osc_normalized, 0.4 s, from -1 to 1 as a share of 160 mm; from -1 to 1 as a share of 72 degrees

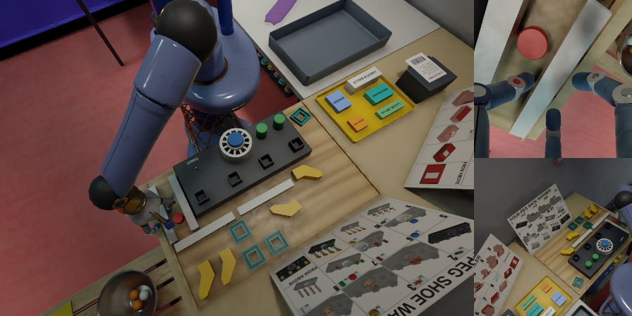R 433 -349 44, 1 0 -100, 0 -100 0, 46, tips 0 -31 147, 27 16 146, -27 16 146. Base. Camera 670 -166 726, -37 14 -92, 48 87 -6

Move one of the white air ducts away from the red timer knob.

[-0.004, -0.003, -0.050, 0.000, 0.000, 0.000, 0.35, 0.000, 0.000, 0.000, 0.000, 0.000, 0.000, 0.000, 0.000, 0.000, 0.000, 0.000, 0.000]
